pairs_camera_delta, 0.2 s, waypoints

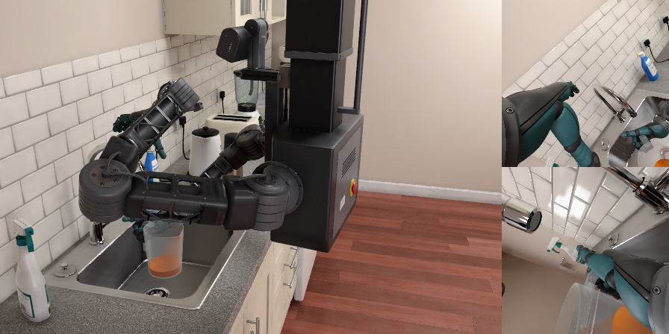R -320 206 1504, 17 24 -96, -96 25 -11, 0, tips 67 94 79, 21 46 62, 4 45 55, -12 42 48. L -301 -57 1381, -29 86 41, 76 47 -45, 96, tips 15 37 106, 21 -129 107, 4 -131 108, -12 -131 105. Base. Camera 1733, 0 -94 -35

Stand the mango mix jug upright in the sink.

R: position x=-14 y=+34 z=+10 rotation rx=+0.2 ry=+0.5 rz=-0.2 thumb thumb_x=-3 thumb_y=+2 thumb_z=+1 index index_x=+1 index_y=+2 index_z=-5 middle middle_x=+0 middle_y=+2 middle_z=-3 ring ring_x=+0 ring_y=+2 ring_z=-2 | L: position x=+0 y=+0 z=+0 rotation rx=+0.1 ry=+0.0 rz=+0.0 grip=-1 thumb thumb_x=+0 thumb_y=+0 thumb_z=+0 index index_x=+0 index_y=+0 index_z=+0 middle middle_x=+0 middle_y=+0 middle_z=+0 ring ring_x=+0 ring_y=+0 ring_z=+0 | base forward=+0 left=+0 turn_left=+0.0
